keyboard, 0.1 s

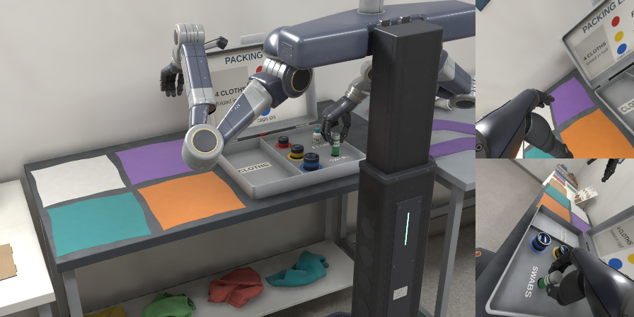R 280 839 1775, 0 100 0, -98 0 -18, 16, tips 15 31 124, 24 63 126, 6 61 124, -10 43 56, -22 42 51. L -172 631 1638, 0 100 0, 43 0 -90, 96, tips 15 12 123, 21 -106 124, 4 -106 125, -13 -107 122, -28 -104 102. Base. Camera 924, -2 45 89, 100 3 0

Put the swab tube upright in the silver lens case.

R> f2 x15
